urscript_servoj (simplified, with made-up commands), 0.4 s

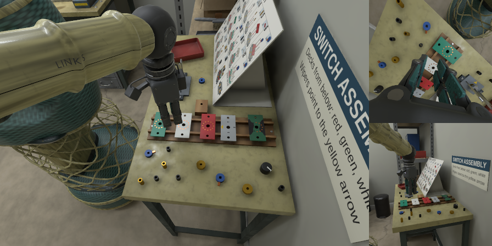R joints 145 50 45 129 -63 -72 43, 546 -217 106, 0 0 -100, -31 95 0, 26. Torso joints 427. Camera 643 -550 521, -11 59 -80, 99 7 -8
servoj([2.5326, 0.8797, 0.7774, 2.2553, -1.1072, -1.2581, 0.7463])
rq_move(195)
set_torso([0.427])

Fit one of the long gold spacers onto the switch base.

servoj([2.5514, 1.0696, 0.6804, 2.2639, -1.2351, -1.3346, 0.4993])
